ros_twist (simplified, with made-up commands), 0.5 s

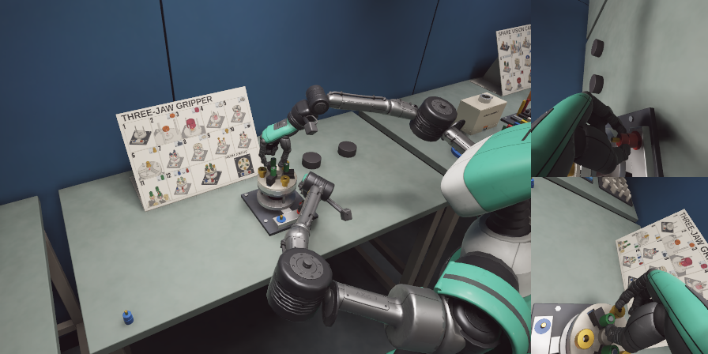R 657 16 178, 0 1 -100, 79 61 1, 14, tips 15 27 125, 15 67 126, 6 44 74, -10 41 66, -21 39 59. L 558 -10 57, 46 6 -89, -14 99 -1, 5, tips 13 -33 124, 17 -59 125, 7 -45 63, -10 -43 56, -22 -42 51. Base. Camera 107 734 840, 49 -61 -62, -77 -64 2

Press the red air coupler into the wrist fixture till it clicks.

right_twist: {linear: {x: 0.000, y: 0.000, z: 0.000}, angular: {x: 0.00, y: 0.00, z: 0.00}}
right_gripper: {position: 0.014}
right_thumb: {thumb_x: 0.000, thumb_y: 0.000, thumb_z: 0.000}
right_index: {index_x: 0.000, index_y: 0.000, index_z: 0.000}
right_middle: {middle_x: 0.000, middle_y: 0.000, middle_z: 0.000}
right_ring: {ring_x: 0.000, ring_y: 0.000, ring_z: 0.000}
right_little: {little_x: 0.000, little_y: 0.000, little_z: 0.000}
left_twist: {linear: {x: 0.000, y: -0.002, z: -0.014}, angular: {x: 0.00, y: 0.00, z: 0.00}}
left_gripper: {position: 0.000}
left_thumb: {thumb_x: -0.004, thumb_y: 0.001, thumb_z: 0.000}
left_index: {index_x: 0.000, index_y: 0.000, index_z: 0.000}
left_middle: {middle_x: 0.000, middle_y: 0.000, middle_z: 0.000}
left_ring: {ring_x: 0.000, ring_y: 0.000, ring_z: 0.000}
left_little: {little_x: 0.000, little_y: 0.000, little_z: 0.000}
cmd_vel: {linear: {x: 0.000, y: 0.000}, angular: {z: 0.000}}
